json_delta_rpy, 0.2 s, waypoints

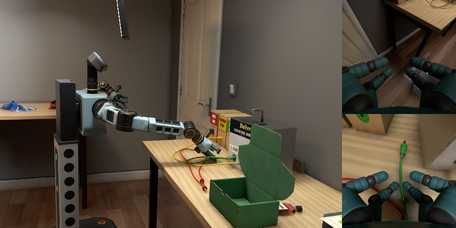R 536 -612 28, 73 1 -68, 2 -100 0, 33, tips 19 -25 109, 19 25 109, -19 15 132, -19 -9 131. L 351 282 154, 50 -65 -57, -79 -61 0, 34, tips 19 25 110, 19 -25 109, -19 -21 131, -19 21 131. Base. Camera -413 -1977 546, 44 88 -18, 90 -44 4

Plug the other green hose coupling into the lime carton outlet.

{"right": {"position": {"x": 16.5, "y": 45.1, "z": -1.9}, "rotation": {"roll": 0.2, "pitch": -0.8, "yaw": 13.4}, "grip": 0.29, "thumb": {"thumb_x": 0.0, "thumb_y": 0.4, "thumb_z": -0.3}, "index": {"index_x": 0.0, "index_y": 0.3, "index_z": -0.7}, "middle": {"middle_x": 0.0, "middle_y": -6.0, "middle_z": -1.5}, "ring": {"ring_x": 0.0, "ring_y": -0.8, "ring_z": 0.2}}, "left": {"position": {"x": 0.7, "y": 0.2, "z": -0.3}, "rotation": {"roll": 0.2, "pitch": 0.0, "yaw": 0.4}, "thumb": {"thumb_x": 0.0, "thumb_y": 0.0, "thumb_z": -0.4}, "index": {"index_x": 0.0, "index_y": 0.3, "index_z": 0.9}, "middle": {"middle_x": 0.0, "middle_y": -0.7, "middle_z": -0.3}, "ring": {"ring_x": 0.0, "ring_y": 0.5, "ring_z": -0.6}}, "base": {"forward": -0.1, "left": 0.0, "turn_left": 0.0}}
